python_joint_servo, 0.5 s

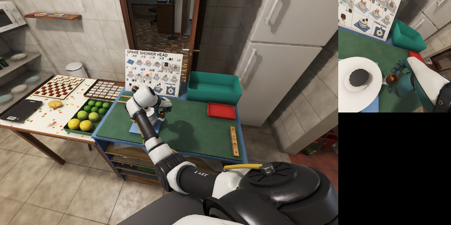R joints 31 -8 76 -42 -95 67, 544 -263 126, 0 1 -100, 32 -95 -1, 37, tips 14 20 124, 24 72 125, 5 72 125, -10 41 57, -22 41 52. Torso joints 439. Base. Camera 63 -41 701, 59 -33 -73, -48 -87 0
arm.servo_j([0.549, -0.147, 1.325, -0.740, -1.649, 1.162])
arm.gripper.move(0.037)
arm.move_thumb(0.014, 0.020, 0.124)
arm.move_index(0.024, 0.072, 0.125)
arm.move_middle(0.005, 0.072, 0.125)
arm.move_ring(-0.010, 0.041, 0.057)
arm.move_little(-0.022, 0.041, 0.052)
torso.move(0.439)
base.move(0.000, 0.000, 0.000)

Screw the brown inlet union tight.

arm.servo_j([0.384, 0.051, 1.694, -0.055, -1.442, 0.162])
arm.gripper.move(0.038)
arm.move_thumb(0.015, 0.020, 0.124)
arm.move_index(0.024, 0.073, 0.125)
arm.move_middle(0.006, 0.073, 0.126)
arm.move_ring(-0.010, 0.040, 0.063)
arm.move_little(-0.021, 0.039, 0.058)
